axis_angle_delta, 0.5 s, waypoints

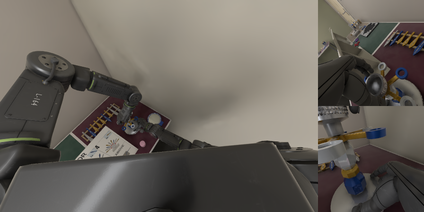R 389 149 26, -6 77 -64, 100 7 0, 48, tips 18 -1 105, 16 81 106, 6 38 53, -8 36 47, -18 35 43. L 384 176 170, 1 0 -100, 64 -77 1, 56, tips 13 -5 105, 20 -74 105, 5 -73 106, -8 -34 51, -18 -33 46. Base. Head -5 61. Camera 117 -6 782, 48 -4 -87, -9 -100 0

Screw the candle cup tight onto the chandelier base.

right position: -0.1 0.0 -0.5; rotation: -0.83 0.55 0.07 0.7; gripper: 3.3; thumb: -0.5 1.5 0.1; index: -0.2 -1.5 0.1; ring: 0.0 -0.1 0.0; little: 0.0 0.0 0.0
left position: 0.1 -0.2 0.0; rotation: -0.01 0.00 1.00 73.3; gripper: 5.5; thumb: 0.0 -0.1 0.0; index: 0.0 0.0 0.0; middle: 0.0 0.0 0.0; ring: 0.0 0.0 0.5; little: 0.1 0.0 0.4
base: 0.0 0.0 0.0
